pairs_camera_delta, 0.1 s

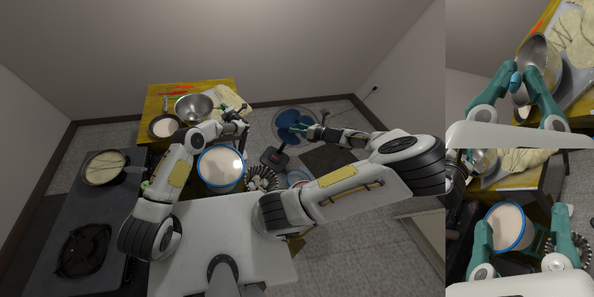R 346 -96 695, -59 -30 75, 81 -31 50, 72. L 5 -231 827, -44 -68 59, 22 55 80, 8. Camera 1488, 0 -54 -84

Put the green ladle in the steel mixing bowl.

R: position x=+0 y=+0 z=+0 rotation rx=+0.0 ry=-0.1 rz=+0.0 | L: position x=+0 y=+12 z=+26 rotation rx=+0.0 ry=-0.1 rz=+0.1 grip=-8
